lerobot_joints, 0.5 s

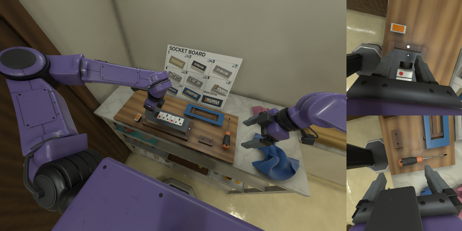R joints 137 62 51 123 -34 -77 -19, 415 -167 172, 0 38 -93, 100 -1 0, 94. L joints 129 53 50 124 61 110 117, 412 268 117, 0 34 -94, 100 0 0, 52. Torso joints 742. Base. Head 22 55. Camera 117 25 587, 53 22 -82, 37 -93 0
{"right_j1.pos": 136.8, "right_j2.pos": 62.1, "right_j3.pos": 51.0, "right_j4.pos": 123.2, "right_j5.pos": -34.5, "right_j6.pos": -77.5, "right_j7.pos": -19.2, "right_grip.pos": 100, "left_j1.pos": 129.5, "left_j2.pos": 53.5, "left_j3.pos": 50.3, "left_j4.pos": 124.5, "left_j5.pos": 60.6, "left_j6.pos": 109.8, "left_j7.pos": 116.7, "left_grip.pos": 55, "t1.pos": 741.8, "forward.pos": 0.0, "left.pos": 0.0, "turn_left.pos": 0.0, "pan.pos": 21.9, "tilt.pos": 55.0}

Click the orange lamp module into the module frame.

{"right_j1.pos": 136.8, "right_j2.pos": 62.2, "right_j3.pos": 51.0, "right_j4.pos": 123.1, "right_j5.pos": -34.5, "right_j6.pos": -77.5, "right_j7.pos": -19.3, "right_grip.pos": 100, "left_j1.pos": 138.0, "left_j2.pos": 73.8, "left_j3.pos": 35.8, "left_j4.pos": 130.5, "left_j5.pos": 48.0, "left_j6.pos": 110.1, "left_j7.pos": 105.4, "left_grip.pos": 59, "t1.pos": 741.9, "forward.pos": 0.0, "left.pos": 0.0, "turn_left.pos": 0.0, "pan.pos": 21.9, "tilt.pos": 55.0}
